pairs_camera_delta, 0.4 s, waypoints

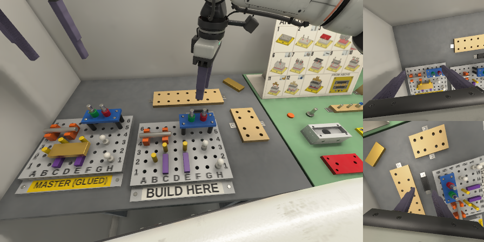R 72 -107 459, 0 63 78, -36 72 -59, 58. L -332 -180 358, 0 62 78, 100 -5 4, 121. Base. Head -12 51. Camera 1254, 0 -63 -78

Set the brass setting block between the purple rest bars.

R: position x=+106 y=-59 z=+80 rotation rx=+0.5 ry=+9.6 rz=+11.2 | L: position x=+0 y=+0 z=+0
